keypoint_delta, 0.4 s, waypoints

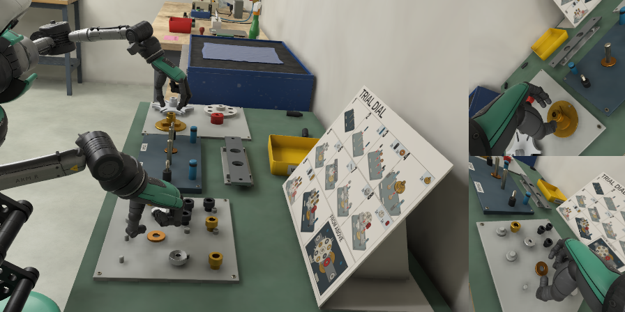R -104 486 746, 0 100 10, 77 -6 64, 24, tips 16 20 106, 16 74 108, 6 43 74, -10 40 66, -21 39 60. L -149 434 1342, 0 100 0, -99 0 16, 36, tips 15 -21 124, 23 -72 125, 6 -72 125, -10 -40 66, -21 -39 60. Base. Camera 505, 3 40 92, 100 -9 0

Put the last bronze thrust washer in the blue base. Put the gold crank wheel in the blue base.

R501523503496500497502499503t500501500i500499501m500500500r500500500l500500500 L500535501508500499493500502t500496500i500504500m500504500r500501502l500500500 B500500500
